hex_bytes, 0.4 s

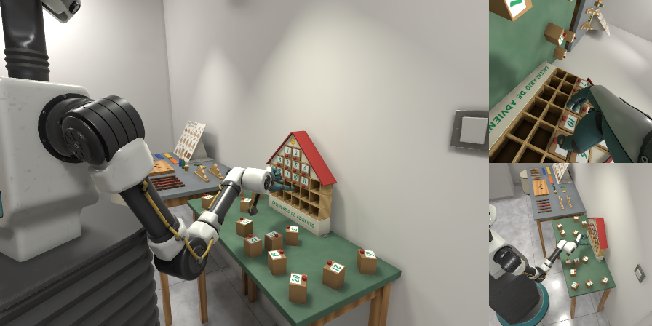R 147 332 960, 85 32 43, -46 2 89, 54, tips 15 12 124, 23 81 125, 6 81 126, -10 40 66, -21 39 60. Base. Camera 506, 0 24 97, 100 2 0

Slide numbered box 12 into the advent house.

9A3C296E8724C5176E721800800800800800800800800800800800800800800800800800800
